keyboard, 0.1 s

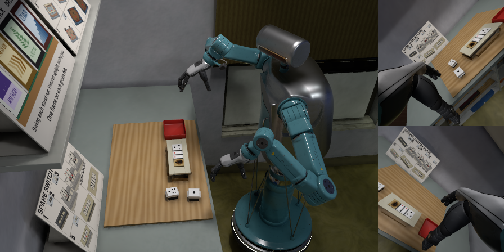R 32 874 1402, 0 100 0, -100 0 -2, 96, tips 15 -12 123, 21 106 124, 4 106 125. L 159 1037 1038, 0 100 0, 100 0 2, 96, tips 15 12 123, 21 -106 124, 4 -106 125. Base. Camera 2048, 0 61 79, 100 -1 0

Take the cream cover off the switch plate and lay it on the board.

B 11 25 1.0
